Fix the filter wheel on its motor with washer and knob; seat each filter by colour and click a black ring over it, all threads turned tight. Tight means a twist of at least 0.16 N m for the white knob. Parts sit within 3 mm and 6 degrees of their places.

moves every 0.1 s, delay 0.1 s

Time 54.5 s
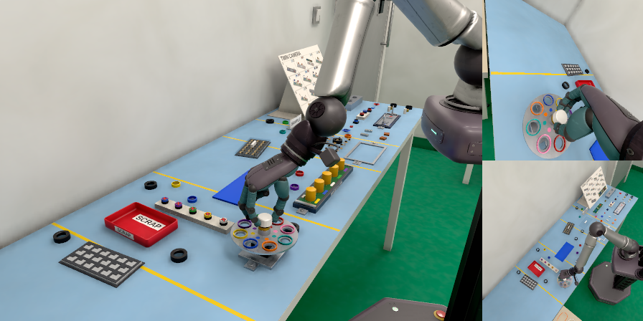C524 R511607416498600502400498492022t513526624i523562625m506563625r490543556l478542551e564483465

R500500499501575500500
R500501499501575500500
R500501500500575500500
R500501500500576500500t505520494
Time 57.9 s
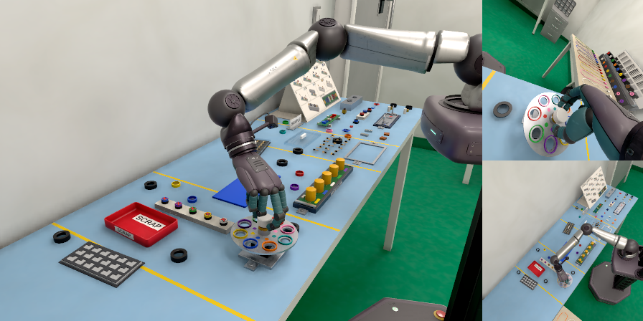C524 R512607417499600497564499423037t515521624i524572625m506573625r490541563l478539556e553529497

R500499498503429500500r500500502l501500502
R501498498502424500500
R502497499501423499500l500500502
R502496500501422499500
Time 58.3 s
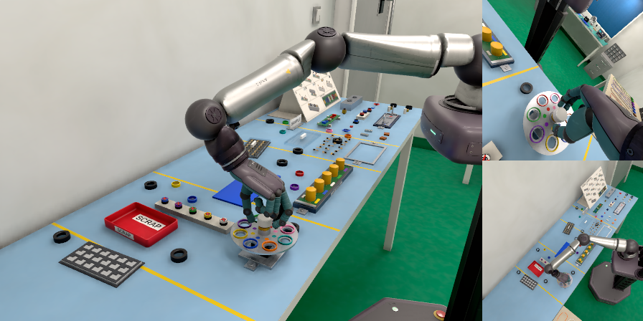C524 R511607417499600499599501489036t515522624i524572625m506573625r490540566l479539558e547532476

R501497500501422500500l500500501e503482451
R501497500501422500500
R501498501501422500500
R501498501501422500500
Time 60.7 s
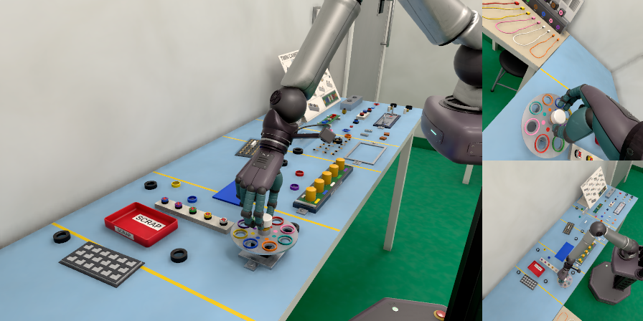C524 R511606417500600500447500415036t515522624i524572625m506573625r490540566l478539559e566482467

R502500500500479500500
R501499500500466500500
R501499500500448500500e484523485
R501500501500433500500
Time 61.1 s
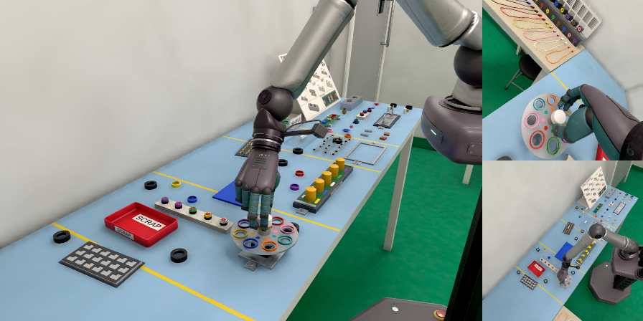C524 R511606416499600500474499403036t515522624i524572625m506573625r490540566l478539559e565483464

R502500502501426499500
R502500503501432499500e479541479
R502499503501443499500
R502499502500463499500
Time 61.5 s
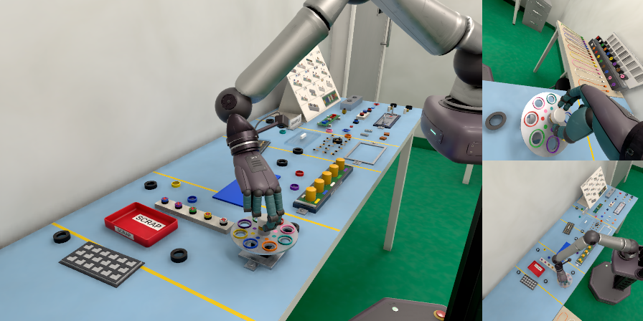C524 R511606416499600500550500414036t515522624i524572625m506573625r490540566l478539559e558495458

R502499501500480500500
R501499501500493500500
hold
R501499500
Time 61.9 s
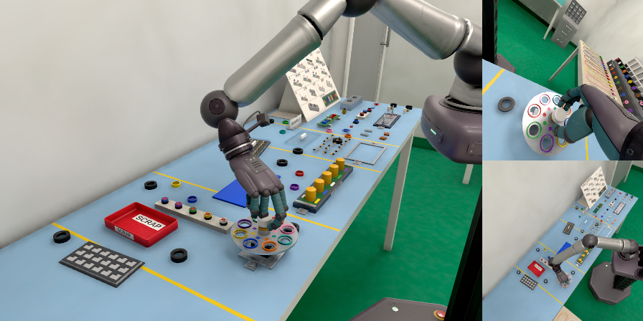C524 R511606417500600500570500429036t515522624i524572625m506573625r490540566l478539559e555500455

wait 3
R501499500
hold
hold
Rt500505500i500495500m501496500
hold
Rm500496500
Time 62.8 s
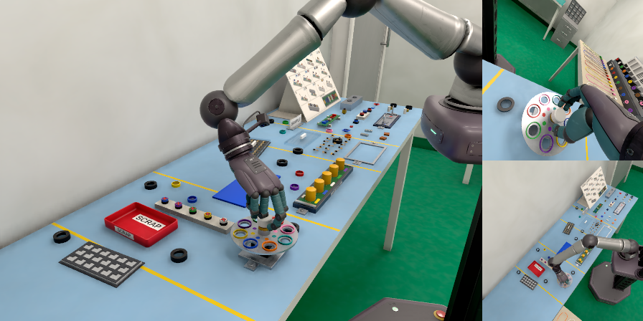C524 R511606416500600500570500428034t515522624i524571625m506572625r490540566l478539559e555501455

Rt500504500i500495500m500496500
Rt500499500m500496500
Ri499500500m500496501
Ri500501500m500496501
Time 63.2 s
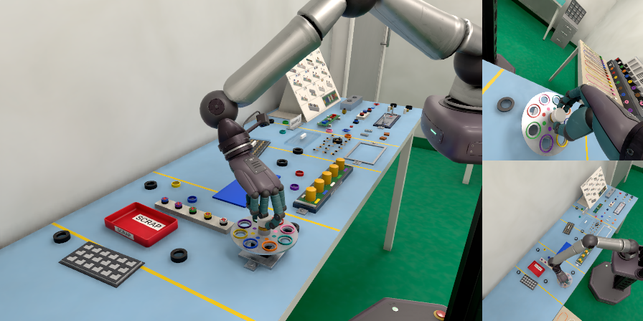C524 R511606417500600500570500428026t515526625i524567626m506567625r490540566l478539559e555501455

Rm500495500
Rt500502500i500498500m500499500
Rt501507499i499496499m500497498r500500499l501500499
R501499501t501510498i499495499m500496498r500500497l501500497
Rt501510498i499495499m500495498
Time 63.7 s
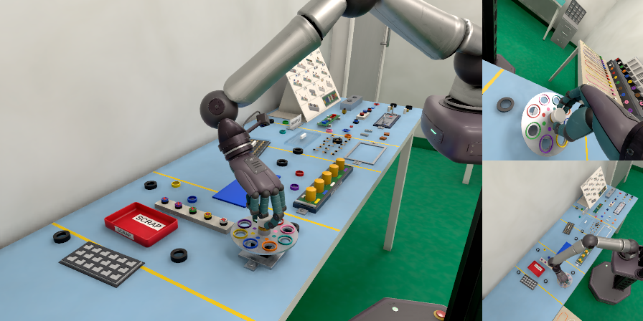C524 R511606416500600500570500429024t515526624i523566625m506564625r490540565l479539559e555501455

R501499501500509500500t501511497i500494498m499494497r500500497
R501499500500531500500t501512497i499493498r500500497l500500498
R501499500499554500500t501513497i499493498m500493498l500500498e515467518
R502498500499570500500r500500497l500501498
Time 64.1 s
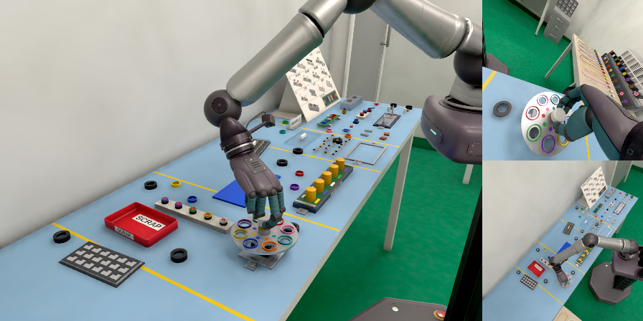C524 R511607416500600500556500417022t515527624i524565625m506562624r490540561l479539556e556499456

R502498501499576500500t501514497m500495499r500500497l500501498
R501498500500578500500t502517495i499493498l500501498e523463519
R502499501500571500500t503519495i499492498m499494498r500501498l500501498
R502499501500554500500t503521494r500501498l500501498
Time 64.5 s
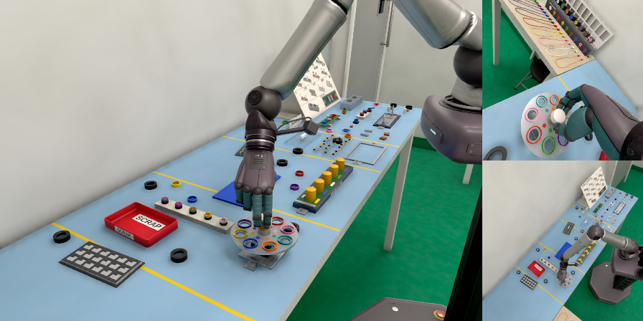C524 R511606417500600500475500403022t514525624i524564625m506561625r490540558l479541553e563486463

R503499501500536500500t504521494m500495498e505494523
R503500500500525500500r499501499
R504501499501520499500
R503500499500519499500r500501499e489528561
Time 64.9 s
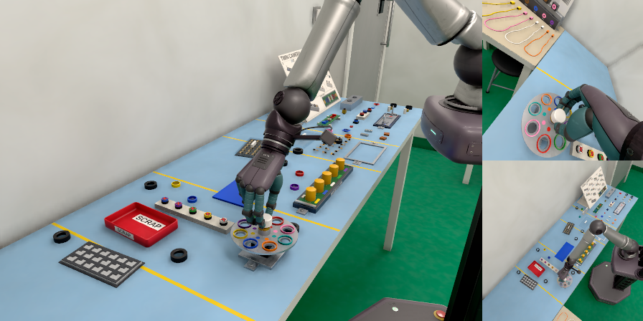C524 R511607417500600500435500424021t513527624i524564625m506561625r490541557l478542551e565482471

R503499499500519500500
R502498499499519501500
R501498498499525501500t506518495i498490497m500491496r499501499
R501499498500541501500
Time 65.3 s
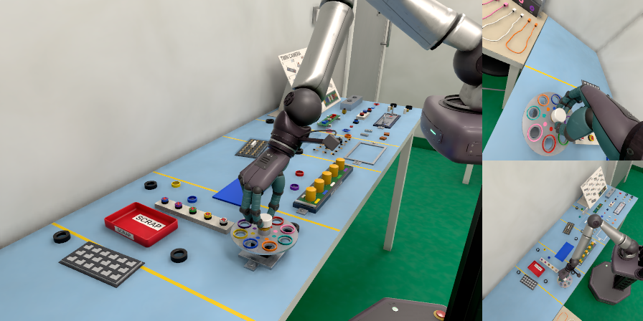C524 R511607417501600501420501440021t513528624i524565625m506563625r490542556l478542551e563491489

R501499497500558501500
R501499497500570501500t505518495m500493497
R501498497499575501500e480519451
R501499497500576501500
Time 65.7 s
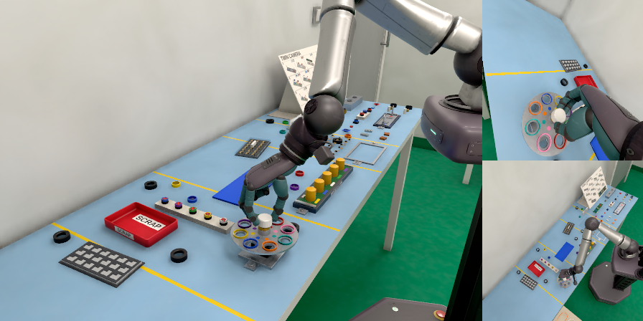C524 R511607418501600500400501499021t514527624i524565625m506562625r489543556l478542551e559497488

R501499497500577501500
R501499497501577501500
R500499497501578500500t507519494m500494498e487536452
R500499497500578500500
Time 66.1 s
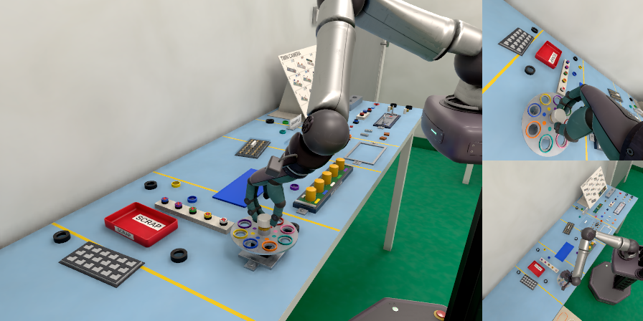C524 R512607417500600500435500576021t513527624i524564625m506562625r489543556l478542551e553504471

R499499497500578500500
R499499497500578501500
R498499498500578500500
R498499499500578500500
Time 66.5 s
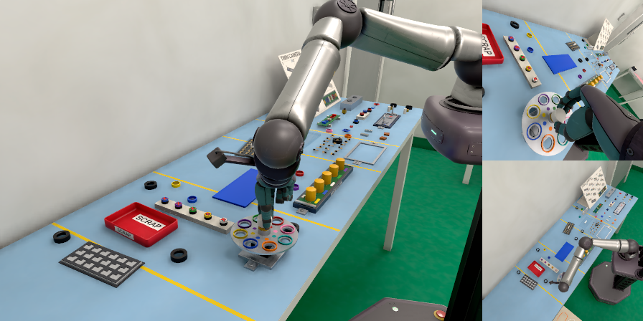C524 R512607417500600500518500598021t514528624i524566625m506563625r489543556l478542551e549517459

R498499500500578500500
R498499500500578501500
R498499501500578501500
R498499502500578501500
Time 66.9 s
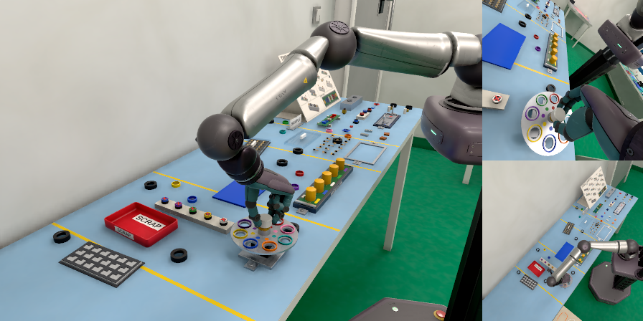C524 R512607416500600500587500549021t516528624i524566625m506562625r489543556l478542551e548527458

R499499502499578500500
R499499502499579500500
R500499503499576500500e509501578
R500499502499566500500t503518495
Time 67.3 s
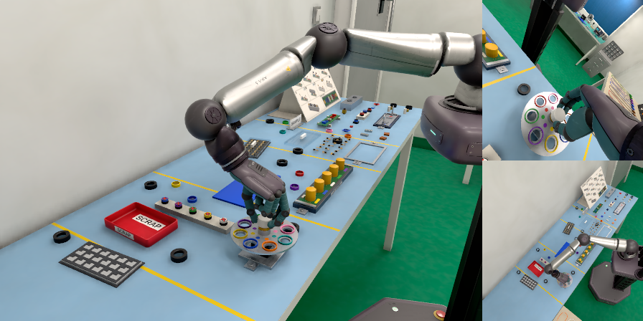C524 R511607416500600501594501465021t516527624i524565625m506562625r489543556l478542551e547529474

R501499502499551500500
R501498502499532500500
R501499501
R501499501
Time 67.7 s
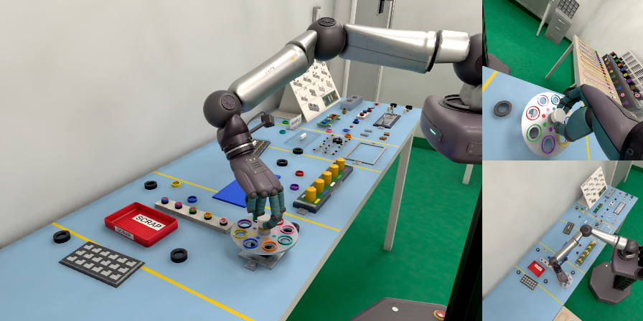C524 R511607416500600500562500421021t514527624i523565625m506562625r489543556l478542551e551528493

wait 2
Rt504513497i499494498m500496499
Rt501503500i500499500m500499500
Rt500499500i500502500m500502500
Rt500497500i500504500m500504500
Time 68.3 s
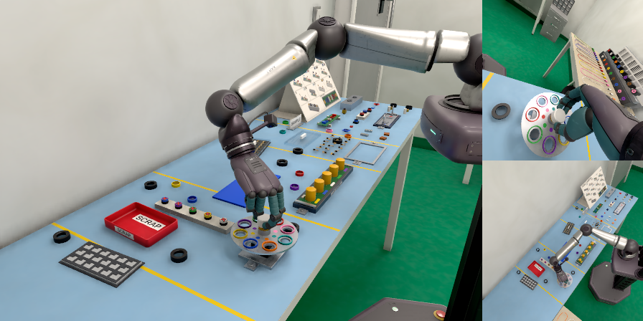C524 R511607416500600500559500420023t513525624i524565625m506562625r489543556l478542551e552528495

Rt501494500i500507500m500509500r500500501l500500501
Rt502495500m500510500r500499504
Rt502497500m500506500r501497505l501498505
Rt501500500r500498506l501499503
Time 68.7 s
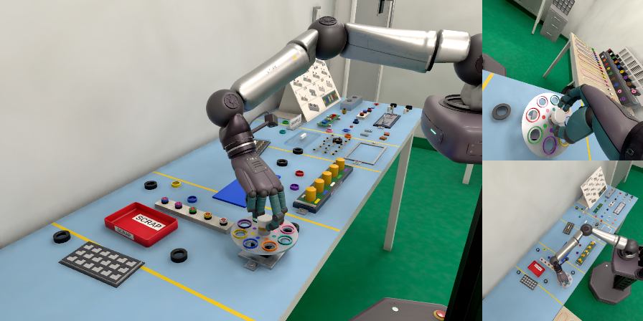C524 R511607416500600500559500420037t514520624i524572625m506572625r490542558l478541552e552528495

R500499501500493500500t500501500l501497504
R501499501500471501500r500500502l501498503
R501500500500447501500t500501500r500500502
R501500500500431500500r500500502l500500502
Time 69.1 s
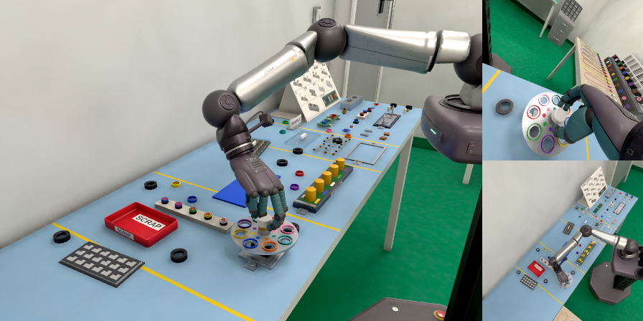C524 R511607417500600500572500430037t515520624i524572625m506573625r490540563l479538557e551528493

R501500499501425500500r500500502
R502498500501423499500r500500502
R502498501501422500500l500501501
R502498501501422500500
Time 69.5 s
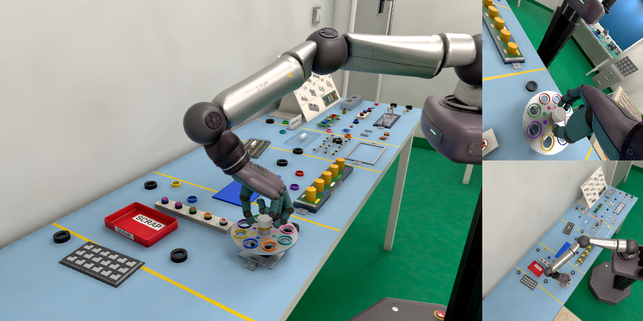C524 R511607416499600499600501507037t515521624i524572625m506573625r490540565l478538559e547532470

R501498501501422500500e505476465
R501498501501422500500
R501498501502422500500
R501499502502422500500
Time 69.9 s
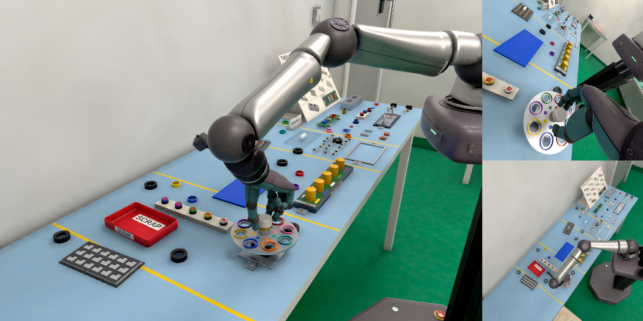C524 R511607416499600499558501582037t515521624i524572625m506573625r490540566l478539559e548526458

R501499501501422500500
R501499501501422500500
R502499501500423500500
R502499501500423500500
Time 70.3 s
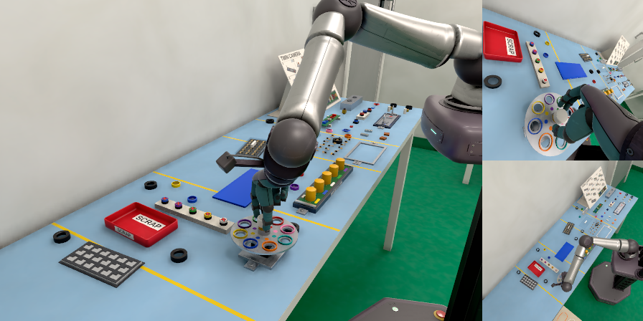C524 R511607417500600500473500596037t515521624i524572625m506573625r490540566l478539559e550514461

R502498501500423500500
R502498501500423500500
R502499501500423500500e516477554
R503499500500423500500
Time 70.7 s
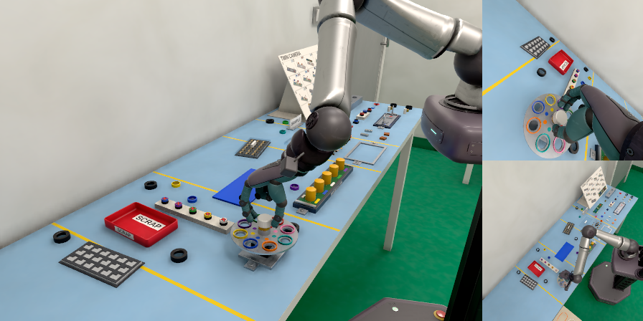C524 R511607417500600500409500541037t515521624i524572625m506573625r490540566l478539559e554502474

R502499501500426501500
R502498501499436501500e516488537
R502499501499446500500
R501500501499453499500
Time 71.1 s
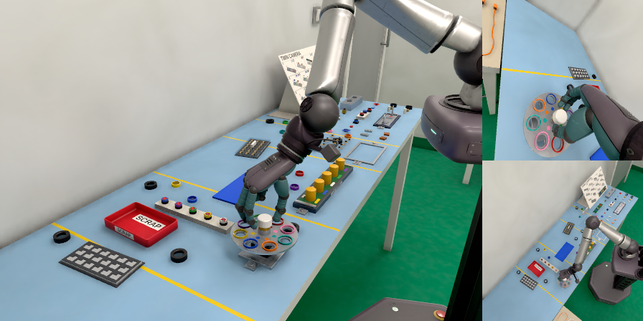C524 R512607417500600501408501462037t515521624i524572625m506573625r490540566l478539559e560496489

R500500501499460500500
R497497500498468501500e514461433
R496495499498474502500
R498494500498478501500e508483448
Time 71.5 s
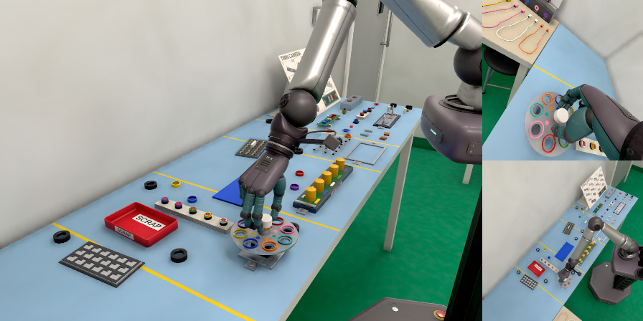C524 R511608417500600501433501425037t515521624i524572625m506573625r490540566l478539559e563486480

R501496501499478500500e503494466
R501498501500478500500
R501499501500478500500
R501500500500467500500
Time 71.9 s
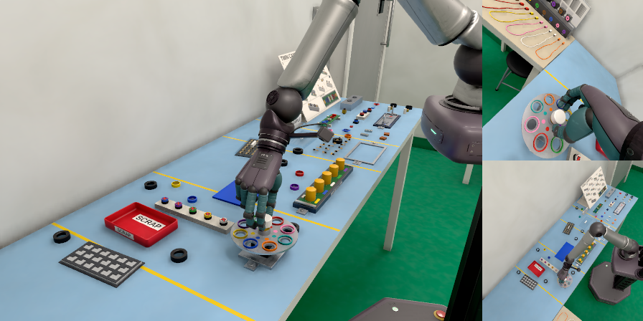C524 R511607417499600500455500411037t515521624i524572625m506573625r490540566l478539559e565482466

R501500500500451500500
R501500500500435499500e480532483
R502500502501427499500
R503500502501430499500
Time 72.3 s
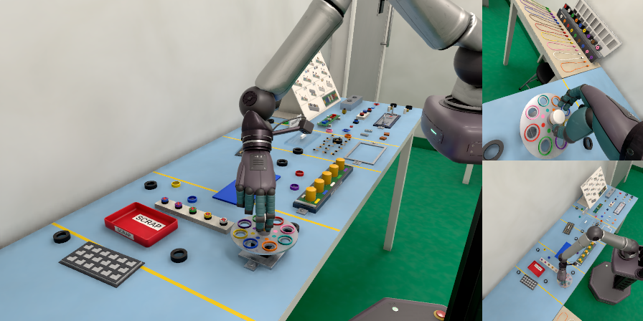C524 R511607416499600499509500400037t515521624i524572625m506573625r490540566l478539559e561488462

R502499503501441499500
R502499502500459499500
R501499501500477500500
hold
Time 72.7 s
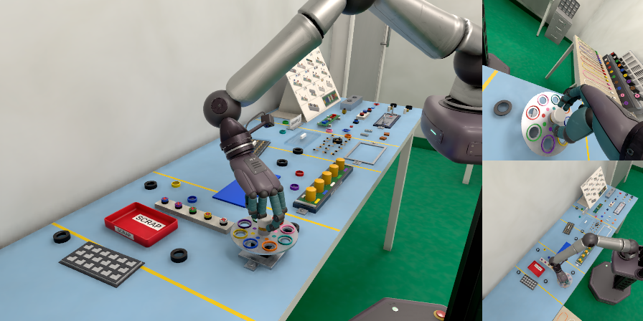C524 R511607416500600500567500425037t515521624i524572625m506573625r490540566l478539559e555499457

hold
hold
Rt500501500i500499500m500499500
Rt500505500i500495500m500495500
hold
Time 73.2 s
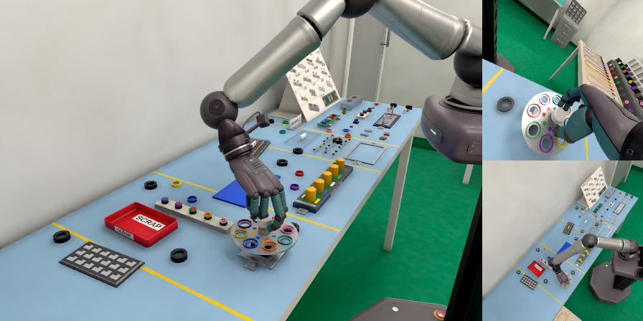C524 R511607416500600500570500429036t515521624i524572625m506572625r490540566l478539559e555501456

Rt500505500i500495500m500495500
Rt500504500i500495500m500495500
Rt500499500i500495500m500495500
Rt500499500i500499500m500495500
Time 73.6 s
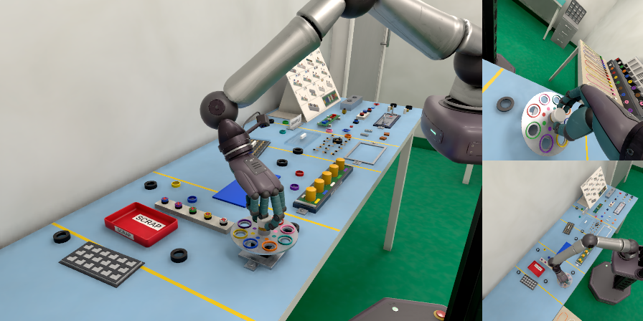C524 R511607416500600500570500429025t515526625i524567626m506565625r490540566l478539559e555501456

Rm500495500
R501499502t500506499i499496499m500498499
Rt501513497i499492498m500496497r500501498l501500498
Rt501515497i499491498m500494497r500500497
R501499501500515500500l501500497e503492502
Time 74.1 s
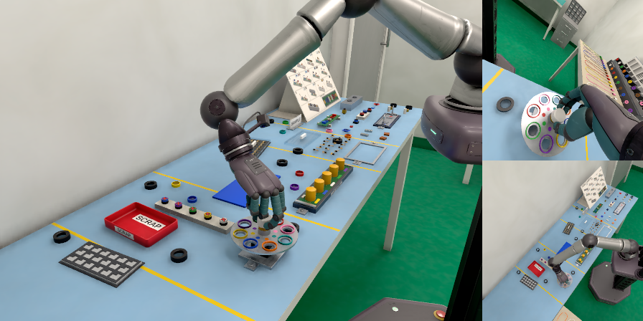C524 R511607416500600500570500429022t515527624i524565626m506563625r490540565l479539558e555501456

R501499501500539500500t502514497i499491498r500500497
R501499501500561500500t502513497r500500497l501500498
R501499501499572500500r500500497l500500498e521459521
R501499501499576500500t503514496r500500497l500500498
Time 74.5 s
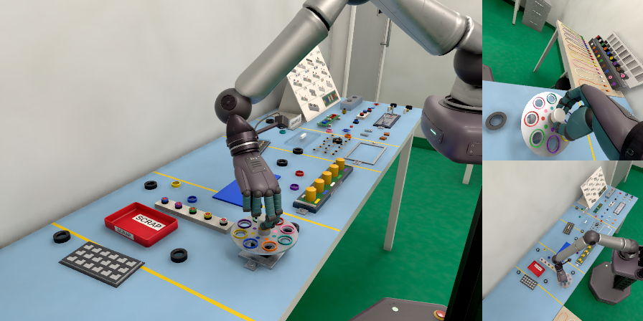C524 R511607416500600500533500406021t514527625i524564626m506562625r490540561l479539556e557495459

R501499500499577500500t503517495i498491497l500500498
R502499501500567500500t504520494i498491497m500494497r500501497l500501498
R503499501501548500500t504521494l500501498
R503499501501532500500m500495498e503497524
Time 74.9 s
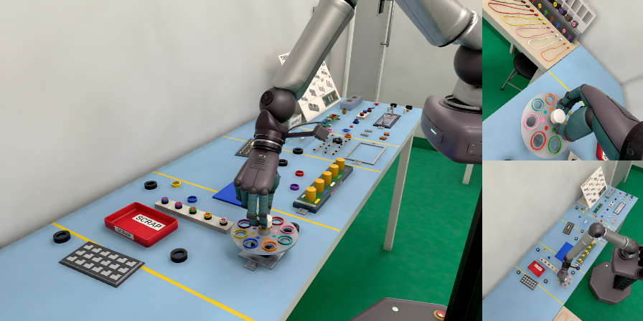C524 R511607417500600499453499412021t514526624i524563625m506561624r490540558l479540553e564483466

R504500500500522500500r500501499l500501499
R504500499500519499500e490524559
R503499499500519499500e488534564
R503499499500519500500t506519495i498490497r499501499l500501499
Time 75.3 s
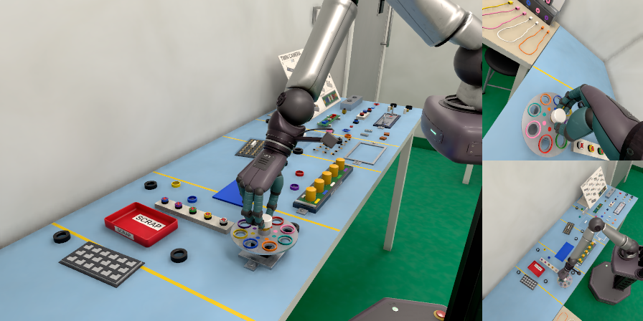C524 R511607417500600500433500426021t513527624i524564625m506562625r490541557l478541552e564485478

R502499498499519501500
R502499498499528501500
R502499498499544501500
R502499497499560500500
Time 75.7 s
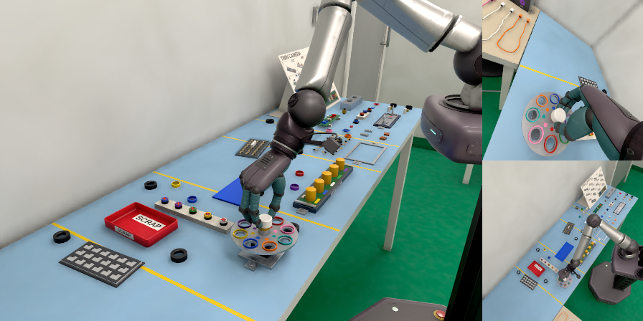C524 R511607417500600501414501449021t514528624i524565626m506563625r490542556l478542551e562495493

R501499497499571501500
R501499497500576501500e479520447
R501499497500577501500
R501499497501577501500t507520494r500501499
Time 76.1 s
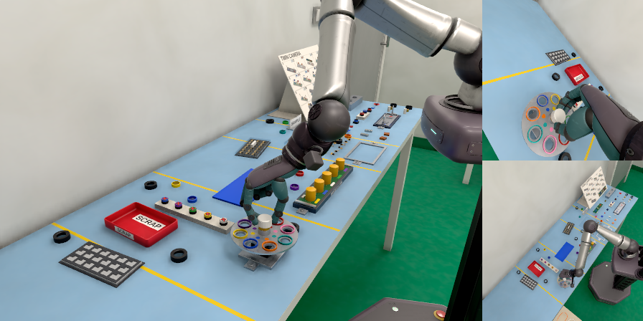C524 R511607418500600500403501525021t513527624i524564626m506562625r490542556l478542551e556501484

R501499496501577500500
R500499496500578500500
R500499496500578500500
R499499497500578501500e492540468
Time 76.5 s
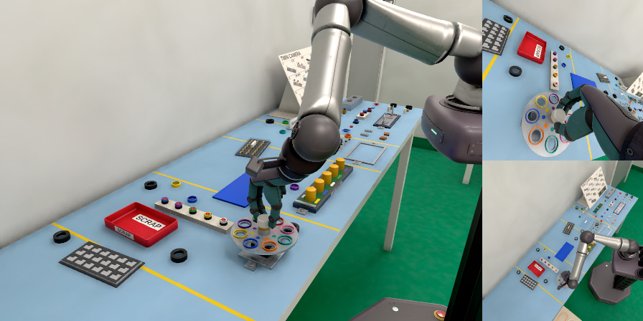C524 R512607417500600500458500591021t513527624i524564626m506562625r490543556l478542551e551509467

R499499497500578500500
R498499498500578501500e495536480
R498499499500578500500
R498499499500578501500
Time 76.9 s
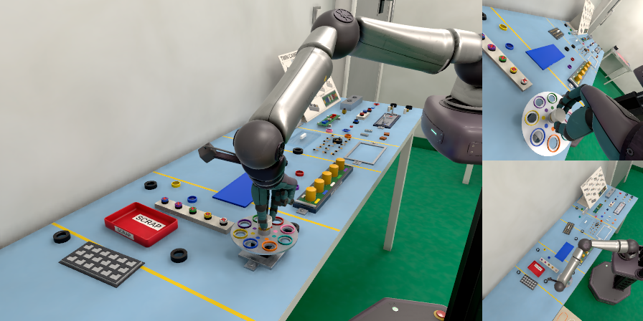C524 R512607417500600500543500590021t514528624i524565626m506563625r490543556l478542551e548522458

R498499500499578501500t507518495i498487496m499492497
R498499501499578501500
R498499502499578501500
R498499502500579500500t504518495m500494498
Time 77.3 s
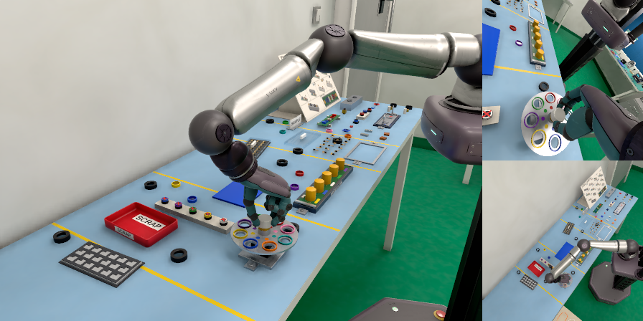C524 R512607416500600500597500525021t517527624i524565626m505561625r490543556l478542551e547529461

R498499502500579500500
R499499502499574500500e510500575
R500499502499564500500
R500499502498547500500
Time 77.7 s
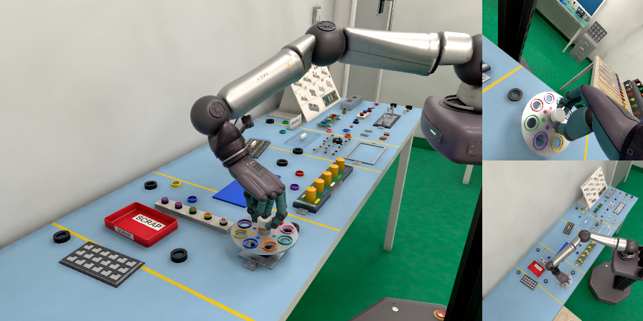C524 R511607416500600501582501443021t516527624i524565626m505561625r490543556l478542551e548529482

R501499502499528500500
hold
hold
hold
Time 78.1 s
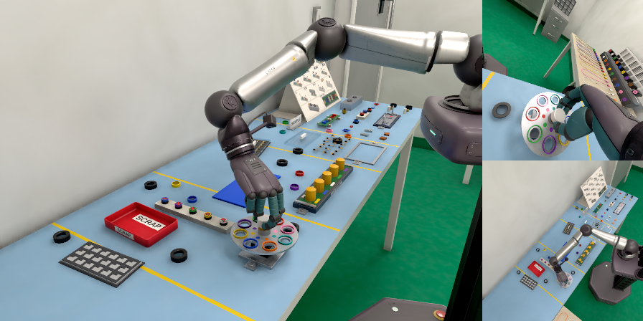C524 R511607416500600500560500420021t515527624i524564626m505561625r490543556l478542551e552528494

Rt505520494m500495498
Rt504516495i499491497m500496498
R501499501t502506499i500496499m500498499
Rt500499500i500501500m500501500
Rt501497500i500503500m500503500
Rt501496500i500505500m500505500
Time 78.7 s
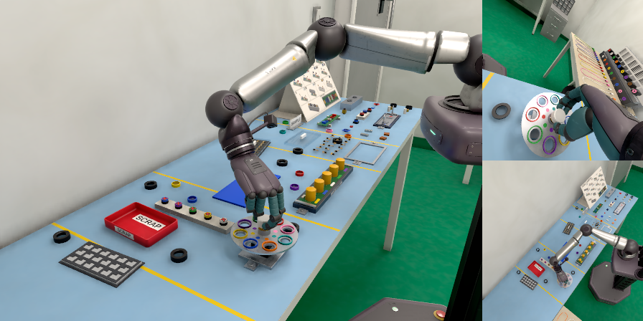C524 R511607416501600500560500420024t514525625i524565626m505562625r490543556l478542551e552528495

Rt501494500i500507500m500511500r500499502l500499501
Rt501495500m501509500r500498506l501498505
Rt500499500i500503500m501505500r500499504l500498504
R500500501500498500500r500499507l501498506
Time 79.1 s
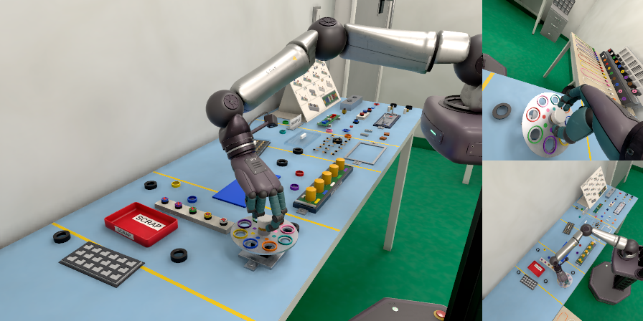C524 R511607416500600500560500420038t515519625i524572626m506573625r490541559l478540554e552528495

R501500501500479501500t500502500
R501500501500455501500r500499505l501500504
R501499500500436500500r500500502
R501499499500428499500l500500501
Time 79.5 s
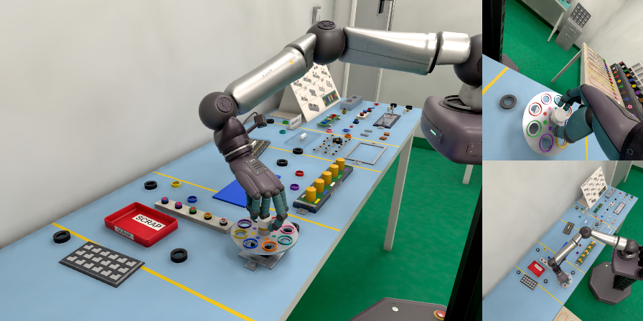C524 R511607417499600500580501440037t515521625i524573626m506573625r490540565l479539559e550530490

R502498500500425499500
R503498500501424499500
R502498501501424500500
R501498500501424500500e504481458
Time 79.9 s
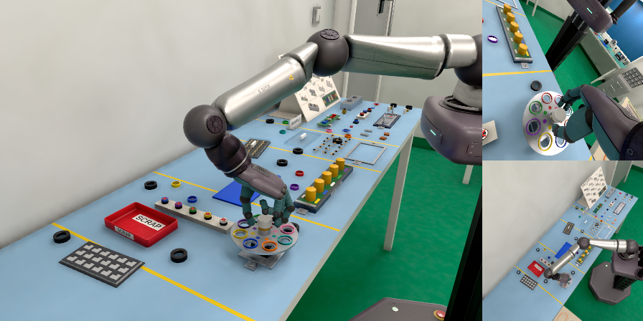C524 R511607416500600499598501520037t515521625i524573626m506573625r490540566l478539559e547532468

R501499501501424500500e505471470
R501498501501424500500
R501499502501424500500
R501498501501424500500
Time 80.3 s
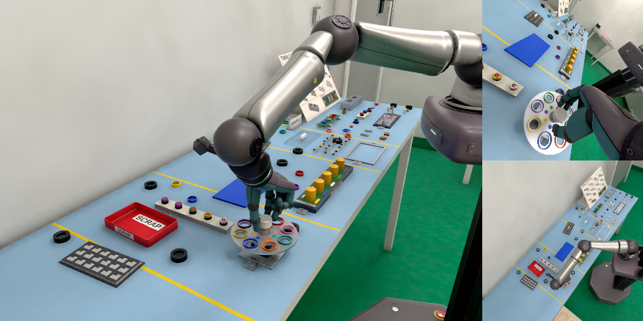C524 R511607416500600499549501587037t515521625i524573626m506573625r490540566l478539559e548524457

R501499501501424500500
R501499501501425500500
R502499501500425500500
R502499501500425500500
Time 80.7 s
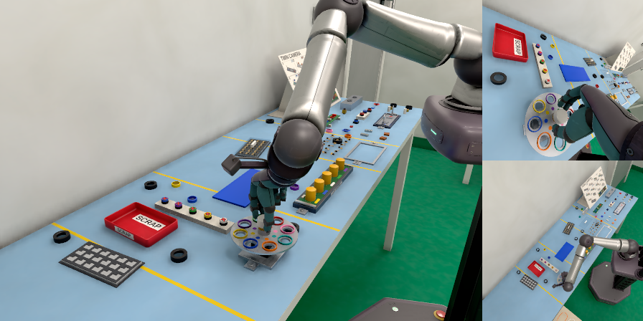C524 R511607417500600500465500594037t515521625i524573626m506573625r490540566l478539559e550512461

R502499501500425500500e512470546
R502499501500425500500
R502499501500425500500
R503498500500425500500e517483555
